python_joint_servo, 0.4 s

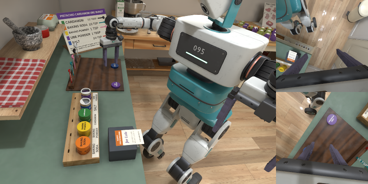R joints 112 129 -108 122 -102 96 -92, 182 -541 99, 1 1 -100, 100 -6 1, 67. L joints 117 66 -84 116 -65 112 -125, 348 301 331, 0 0 -100, 0 100 0, 128. Torso joints 292. Base. Camera 757 314 684, -56 -56 -62, -76 64 11
right.servo_j([1.955, 2.254, -1.891, 2.123, -1.772, 1.675, -1.611])
right.gripper.move(0.067)
left.servo_j([2.042, 1.155, -1.464, 2.023, -1.140, 1.956, -2.177])
left.gripper.move(0.128)
torso.move(0.292)
base.move(0.000, 0.000, 0.000)

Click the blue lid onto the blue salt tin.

right.servo_j([1.904, 2.402, -1.855, 1.964, -1.813, 1.613, -1.917])
left.servo_j([2.043, 1.154, -1.464, 2.022, -1.139, 1.958, -2.177])
